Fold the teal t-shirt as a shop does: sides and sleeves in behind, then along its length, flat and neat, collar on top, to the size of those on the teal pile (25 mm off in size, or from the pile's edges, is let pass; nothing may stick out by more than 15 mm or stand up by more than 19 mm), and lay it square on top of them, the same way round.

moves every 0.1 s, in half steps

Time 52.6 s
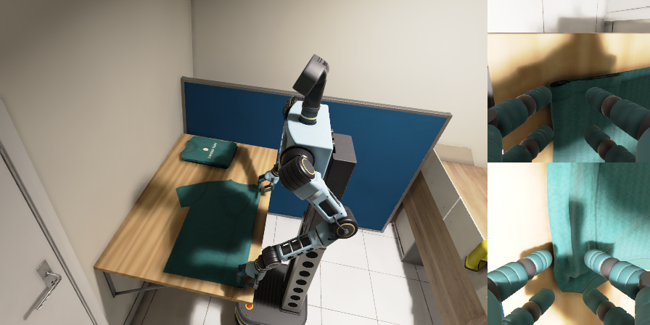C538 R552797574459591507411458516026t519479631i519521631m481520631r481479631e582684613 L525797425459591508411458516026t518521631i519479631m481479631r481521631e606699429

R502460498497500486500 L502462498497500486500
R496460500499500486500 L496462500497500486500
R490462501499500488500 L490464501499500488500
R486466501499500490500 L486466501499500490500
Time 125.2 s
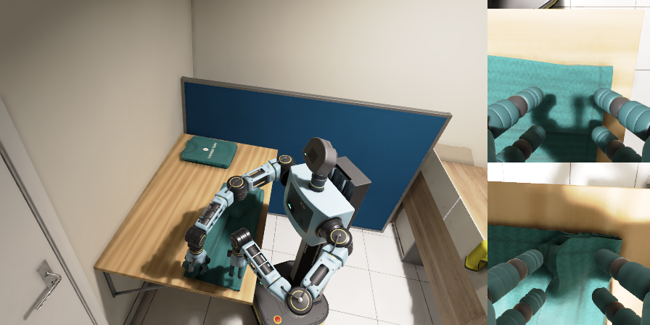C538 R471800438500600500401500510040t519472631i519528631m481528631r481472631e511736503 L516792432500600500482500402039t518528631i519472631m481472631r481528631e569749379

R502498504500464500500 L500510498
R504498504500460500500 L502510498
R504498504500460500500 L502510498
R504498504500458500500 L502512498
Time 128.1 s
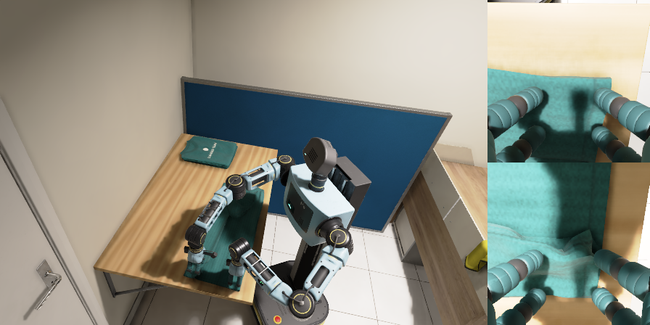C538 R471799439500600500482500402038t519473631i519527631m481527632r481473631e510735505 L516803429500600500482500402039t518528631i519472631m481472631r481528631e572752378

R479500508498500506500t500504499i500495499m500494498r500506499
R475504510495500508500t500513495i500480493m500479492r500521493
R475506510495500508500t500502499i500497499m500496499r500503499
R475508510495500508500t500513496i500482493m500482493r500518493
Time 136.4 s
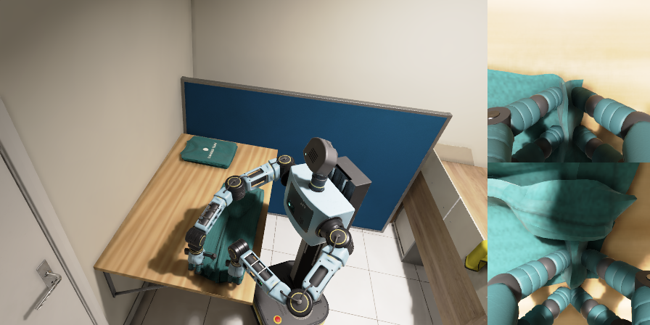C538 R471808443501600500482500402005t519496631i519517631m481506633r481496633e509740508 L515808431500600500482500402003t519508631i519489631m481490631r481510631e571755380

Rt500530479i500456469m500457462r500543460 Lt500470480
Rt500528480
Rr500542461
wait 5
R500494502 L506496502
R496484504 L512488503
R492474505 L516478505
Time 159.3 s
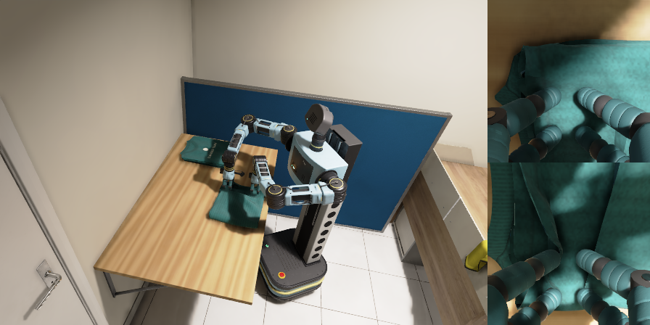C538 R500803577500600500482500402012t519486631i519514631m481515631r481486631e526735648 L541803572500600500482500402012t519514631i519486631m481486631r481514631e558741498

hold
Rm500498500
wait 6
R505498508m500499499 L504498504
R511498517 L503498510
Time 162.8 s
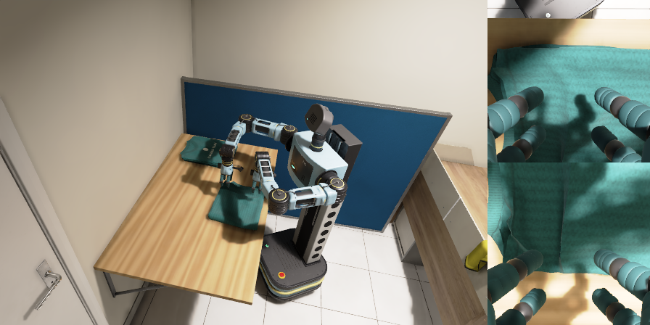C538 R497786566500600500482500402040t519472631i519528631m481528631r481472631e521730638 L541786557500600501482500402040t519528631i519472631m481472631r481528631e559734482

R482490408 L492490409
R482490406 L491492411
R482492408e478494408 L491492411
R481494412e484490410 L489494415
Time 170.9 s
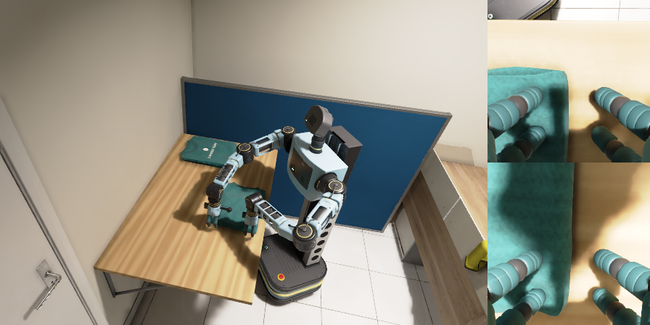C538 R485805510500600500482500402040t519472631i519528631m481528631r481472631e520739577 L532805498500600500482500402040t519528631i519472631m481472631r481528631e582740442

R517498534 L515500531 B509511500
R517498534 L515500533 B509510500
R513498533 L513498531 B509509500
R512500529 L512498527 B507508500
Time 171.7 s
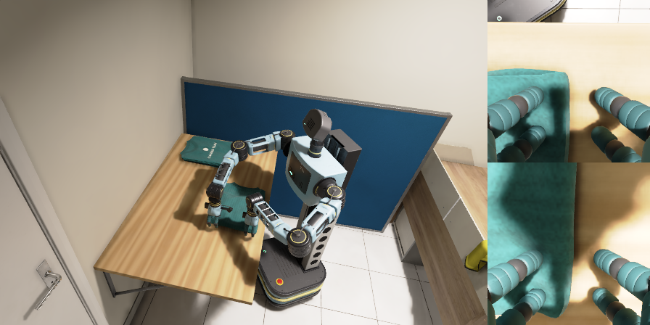C538 R485805510500600500482500402040t519472631i519528631m481528631r481472631e513738581 L533805499500600500482500402040t519528631i519472631m481472631r481528631e576742437

hold
hold
Li500499500
hold
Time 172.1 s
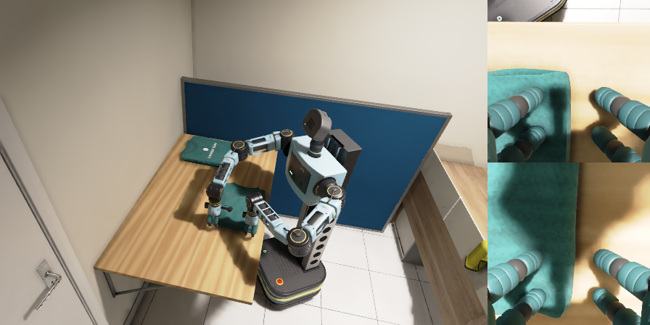C538 R485805510500600500482500402040t519472631i519528631m481528631r481472631e513738581 L533805499500600500482500402040t519528631i519472631m481472631r481528631e576742437

hold
R502492502502500500500t500498500i500502500m500502500r500498500 L502492502502500500500t500502500i500498500m500498500r500502500
R502486502504500498500 L502488500504500498500
R502482500506500499500m500501500 L502482500508500499500
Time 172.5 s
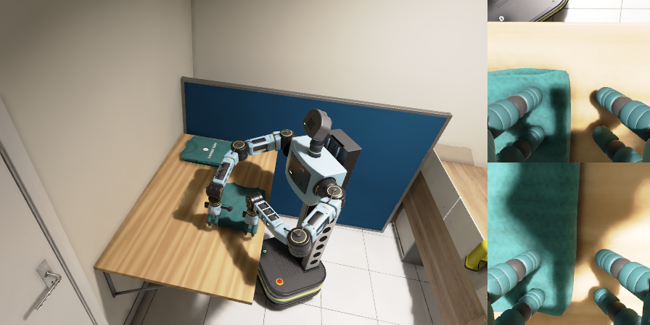C538 R485804510501600502482502402043t519470631i519529631m481530631r481471631e513738581 L533804499500600502482502402043t519530631i519471631m481471631r481529631e577742437

R502482500508500499500 L502484500508500499500
R502488500510500499500 L502488502510500499500
R504492504512500499500 L501492506512500497500
R503498508514500497500 L501496510512500497500
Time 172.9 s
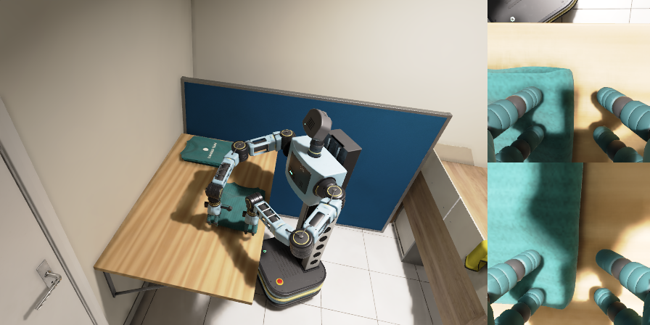C538 R485802511501600508482508402043t519470631i519529631m481530631r481470631e514736577 L533802500501600508482508402043t519530631i519470631m481470631r481529631e578741435

R503500508514500497500 L503498512512500497500
R503500510514500497500 L503498514512500497500
R503502508512500499500 L503500512514500497500
R503506506510500499500 L501506508512500499500
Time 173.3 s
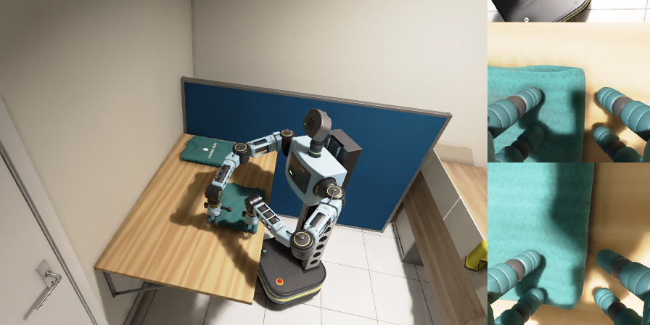C538 R486802512503599515482516403043t519470631i519529631m481530631r481470631e515736573 L533802502503599516482516403043t519530631i519470631m481470631r481529631e580743435

R504514502510500499500 L502514504510500499500
R502520502508500499500 L502520500506500499500
R502522502 L502522500506500499500
R502516502502500500500
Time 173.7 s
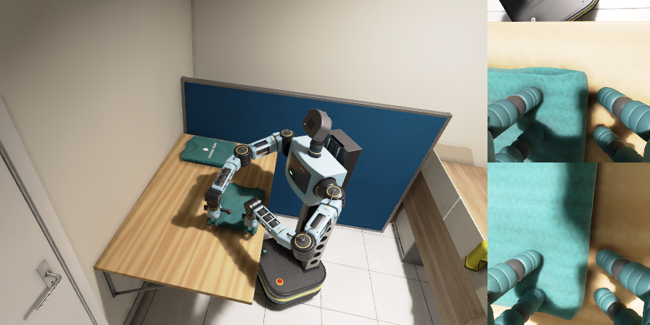C538 R486806512504598520482520404043t519470631i519529631m481530631r481470631e517738569 L533806502504598520482521404043t519530631i519470631m481470631r481529631e581744434

L502508502
hold
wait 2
R502502502 L500502502
R502506502 L500506502
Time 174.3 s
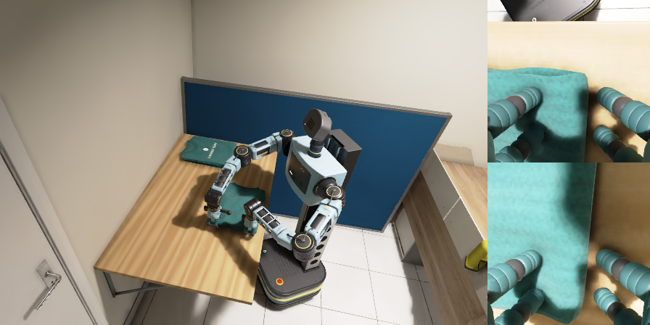C538 R486806512504598520482520404043t519470631i519529631m481530631r481470631e518738569 L533806502504598521482521404043t519530631i519470631m481470631r481529631e581745434

R502506502 L502508500
R502506502 L502506500
hold
hold
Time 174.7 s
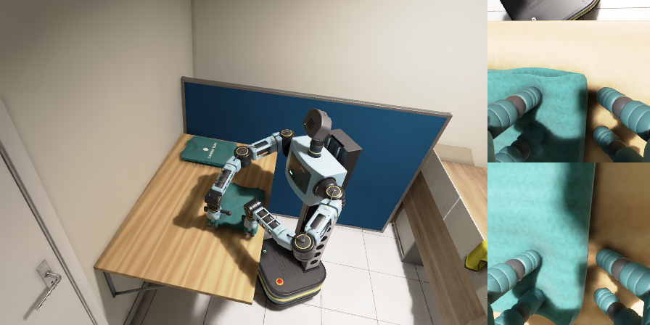C538 R486807512504598520482520404043t519470631i519529631m481530631r481470631e518739569 L533807502504598521482521404043t519530631i519470631m481470631r481529631e582745434

Lr500501500
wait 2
R501500506506500499500t500505500i500495500m500495500r500505500 L502500504504500500500t500495500i500505500m500505500r500496500
R503500508510500499500 L503500508508500499500
R503500510512500499500t500505500i500495500m500495500r500505500 L503500510510500499500t500495500i500505500m500505500r500495500
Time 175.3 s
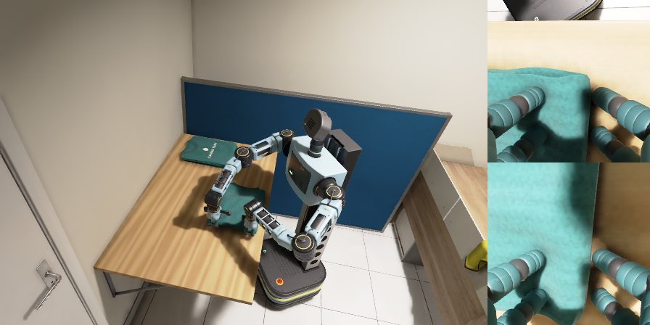C538 R486807513504597523483524404036t519474631i519526631m481526631r481474631e519739567 L533807503504597523482523404036t519526631i519473631m481474631r481527631e582746434

R503500510510500499500t500505500i500495500m500495500r500505500 L503500508510500499500t500495500i500505500m500505500r500496500
R503500510510500499500t500505500i500495500m500495500r500505500 L503500508510500499500t500495500i500505500m500505500r500496500
R503500510508500499500t500505500i500495500m500495500r500505500 L503500508510500497500t500495500i500505500m500505500r500496500
R503500508508500499500t500505500i500495500m500495500r500505500 L501500508508500497500t500495500i500505500m500505500r500496500
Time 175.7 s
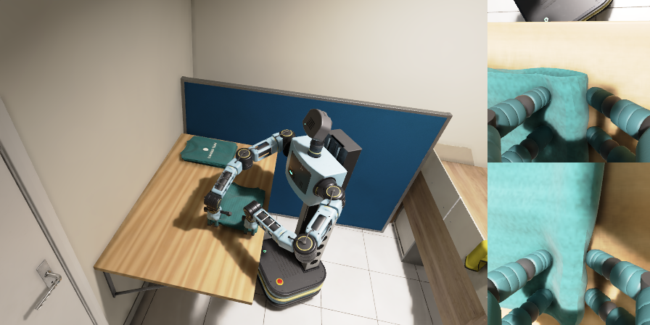C538 R486807514505596529483529406025t519479631i519521631m481521631r481479631e520739564 L533807504505596529483529406026t519520631i519478631m481479631r481522631e583747433

R503498508508500499500t500505500i500495500m500495500r500505500 L501500508508498499500t500495500i500505500m500505500r500496500
R503498508510500499500t500505500i500495500m500495500r500505500 L501500510508500499500t500495500i500506500m500505500r500496500
R503498510510500499500t500505500i500495500m500495500r500505500 L503500508510500499500t500495500i500506500m500505500r500501500
R503500510508500499500t500505500i500495500m500495500r500506500 L503500508510500499500t500494500i500506500m500505500
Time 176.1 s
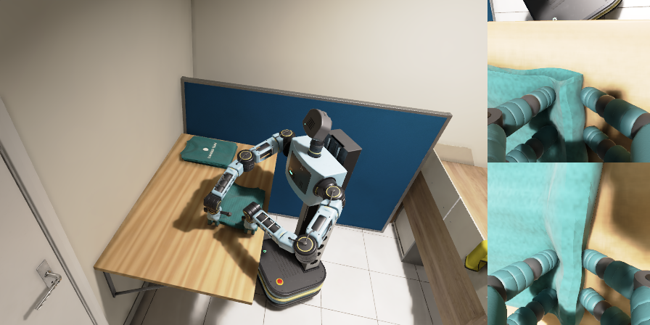C538 R486807515506594534483534408016t519485631i519516631m481516631r481483631e522740561 L534807505506594534483534408017t519516632i519482632m481483631r481520631e584748433

R503500510508500499500t500506500i500495500m500495500r500506500 L503500508508500499500t500494500i500507500m500506500
Rt500506500i500494500m500494500r500506500 Lt500494499i500507499m500506499
Rt500506499i500493499m500494499r500507499 Lt500493500i500508499m500506500
Rt500507499i500492499m500493499r500507499 Lt500493500i500509499m500506500
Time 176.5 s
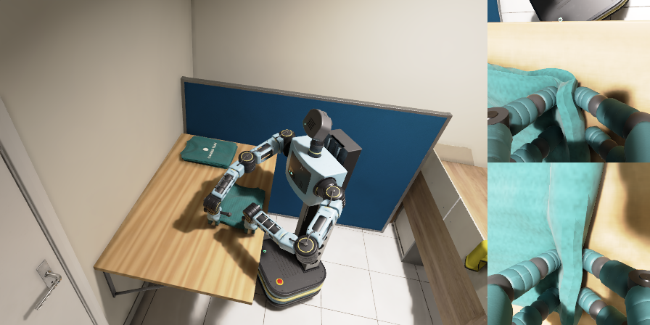C538 R486807516506593537483537409009t519489632i519514632m481513632r481487632e524740559 L534807506507593536483537409008t519510632i519486632m481488632r481522631e585748433

Rt500503499i500492499m500493499r500508499 Lt500494500m500506500
Ri500497499m500497499r500506499 Lt500496498i500504498m500507499
Rt500514494i500478490m500480491r500521490 Lt500498498m500507499r500501500
Rt500526486i500463477m500465478r500536477 Lm500507499
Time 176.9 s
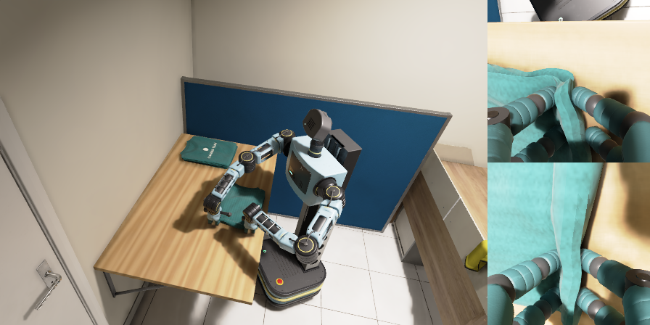C538 R486807516506593537483537409005t519490632i519512632m481511632r481489632e524740559 L534807506507593537483537409007t519509632i519486633m481493632r481522631e585748433

Rt500532479i500455464m500456465r500544464 Lm500507499
Lt500493497i500512495m500510495r500492498
Rm500459467 Lt500481490i500529485m500526483r500474490
Lt500472482i500541471m500537469r500461478
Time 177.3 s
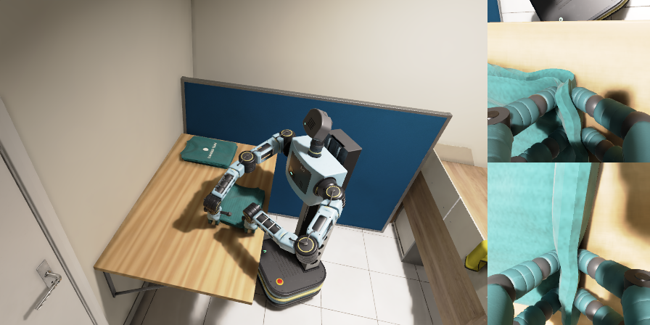C538 R486807516506593537483537409004t519491631i519510632m481510631r481490632e524740559 L534807506507593537483537409004t519508631i519488631m481497631r481517629e585748433

Lt500470480i500543466m500538465r500462475
Lr500463476
hold
Lr500464476
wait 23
R502502502
R502498502496500500500 L500496502498498500500
R502492504494500499500 L502490504494498501500
R501484506490500501500 L501482506490500501500
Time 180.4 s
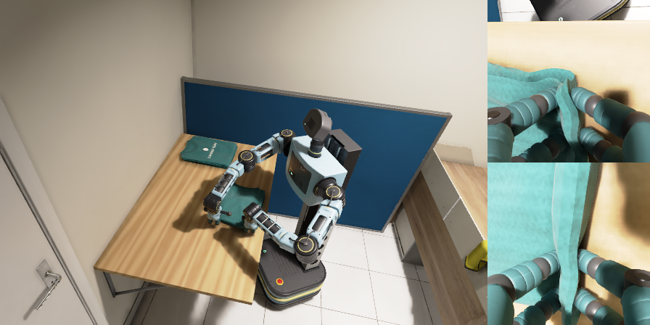C538 R487806516507593536483536408003t519491631i519510632m481510631r481490632e523739560 L534806506506593536483537408003t519508631i519489631m481497631r481516629e584748433

R501476510488500503500 L503476510488500503500
R503468514486500503500 L503470512486500503500i500542467
R505464516484500503500 L505464516484500503500
R504460518484500503500e471474564 L504460518484500503500m500538466
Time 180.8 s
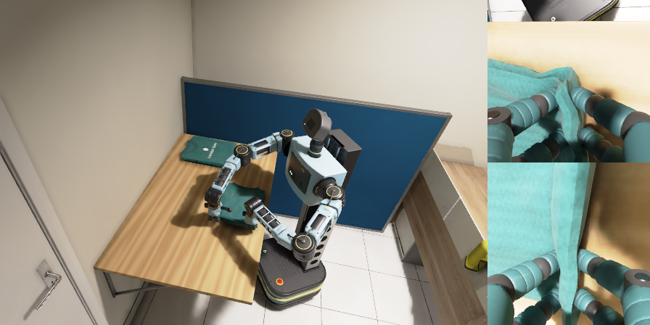C538 R487802518505596529483529406003t519491631i519510632m481510631r481490632e516737571 L534802508505596528483529406003t519508631i519489631m481497631r481516629e581745434

R504458518482500502500 L506458521484500503500
R504456522482500502500 L506456523482500502500
R504454524482500502500 L506454527482500502500
R506452529482502502500 L506454529482500502500
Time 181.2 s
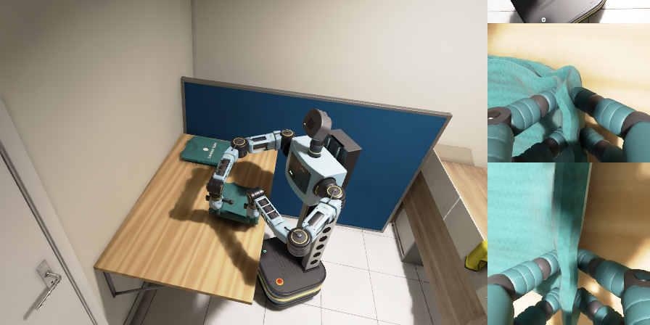C538 R487795521503598518483518403003t519491631i519510632m481510631r481491632e512733582 L535795511503598518482519403002t519508631i519489631m481497631r481516629e575741438

R505452531484502503500 L507454531482500502500
R507452531484500503500 L507454531484500503500
R507456531484500501500 L507456531484500503500
R506458529486500501500 L507458531486500503500
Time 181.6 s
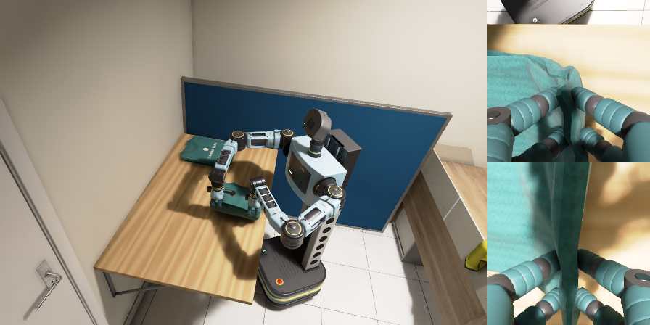C538 R488787525501600508482508402003t519491631i519510632m481510631r481491632e510730594 L535787516502600509482509402002t519508631i519489631m481497630r481516629e569736443

R506460529488500501500 L508462529486500503500
R506466525490500501500t500530480 L506466525488500503500
R506472523492500501500 L506472521490500501500
R505482514 L505482512
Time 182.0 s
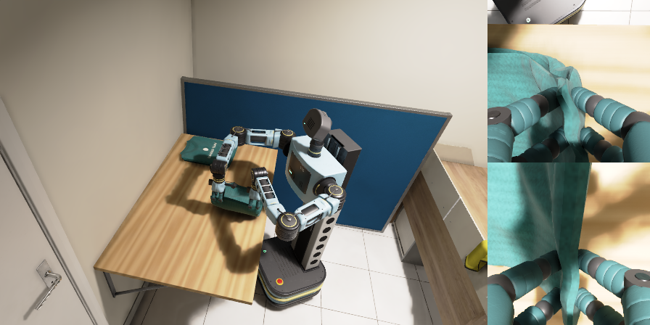C538 R488781530500600501482501402003t519491631i519511632m481510631r481491631e510728602 L536781520500600501482501402002t519508631i519489631m481497630r481516629e564732449

Rm500458466
R502496500498500500500
hold
hold
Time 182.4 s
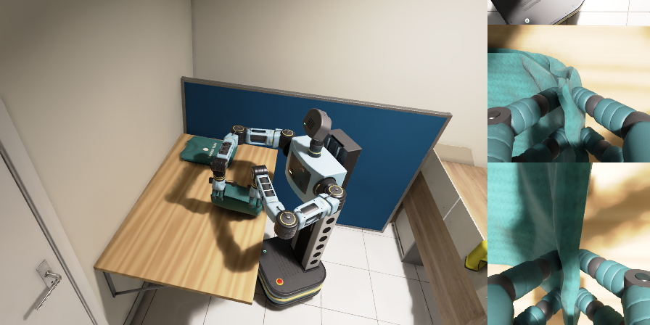C538 R489780530500600500482500402003t519491631i519511632m481510631r481491631e510728604 L536780521500600500482500402002t519508631i519489631m481497630r481516629e563732450

hold
hold
R502494500e500492496 L502494500e500488498
R502486500e500482498 L502486500e500482498
R502476500e500472498 L502476500e500472500
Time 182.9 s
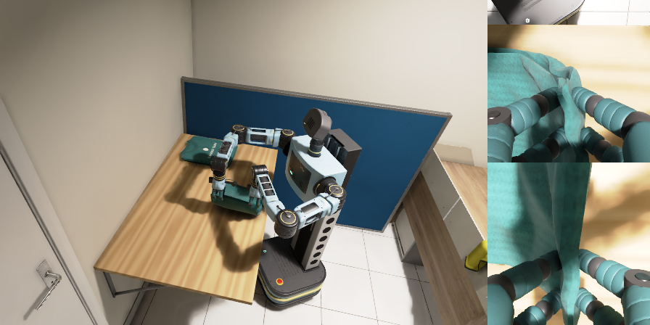C538 R488779530500600500482500402003t519491631i519511632m481510631r481491631e510727604 L536779521500600500482500402002t519508631i519489631m481497630r481516629e563730450

R502466500e500464498 L502466500e500466500
R502456500e500456498 L502456500e500456500
R502446500e500450498 L504448500e500450500
R502436500e500444498 L504438500e500444500
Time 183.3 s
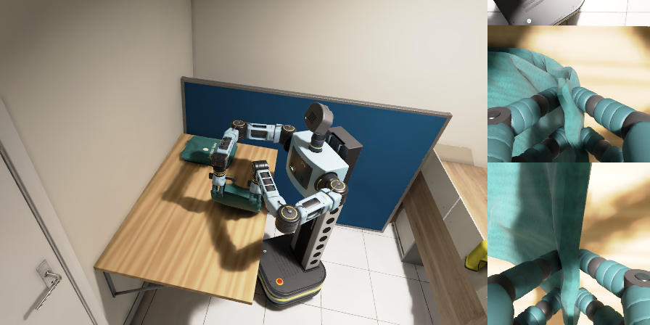C538 R488771530500600500482500402003t519491631i519511632m481510631r481491631e510720604 L536771521500600500482500402002t519508631i519489631m481497630r481516629e563723450

R502428500e500438498 L502430500e500438500
R504432500e500438496 L502432500e500438500
R504436500e500440496 L502436500e500440500
R502442500e500444496 L502442500e500442500
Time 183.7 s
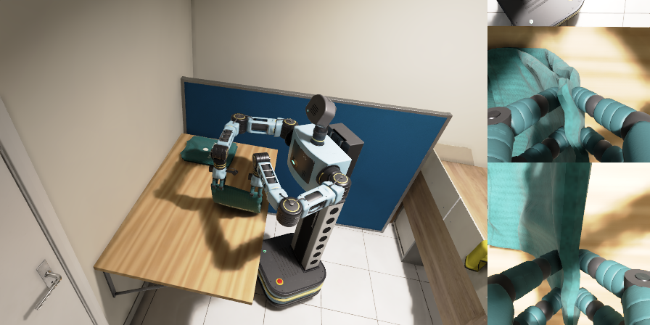C538 R489760530500600500482500402003t519491631i519511632m481510631r481491631e510709604 L536759521500600500482500402002t519508631i519489631m481497630r481516629e563713450

R502442500e500444496 L502444498e502442500
R502440500e500444496 L502440498e502442500
R502440500e500442498 L504440500e500444500
R502442500e500444498 L504442500e500444500
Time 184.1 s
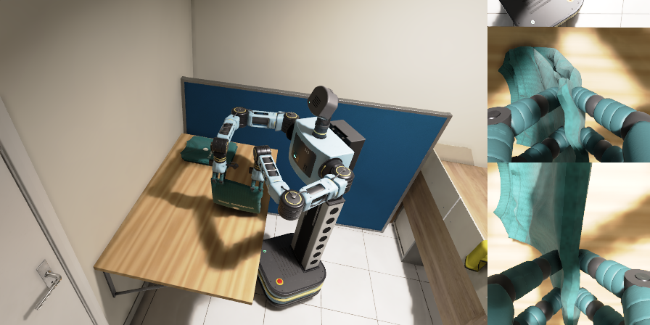C538 R488750530500600500482500402003t519491631i519511632m481510631r481491631e510699604 L536750521500600500482500402002t519508631i519489631m481497630r481516629e563703450

R502444500e500444498 L504444500e500444500
R504442500e500446498 L502444500e500444500
R504442500e500444498 L502442500e500444500
R504440500e500444498 L502442500e500444500
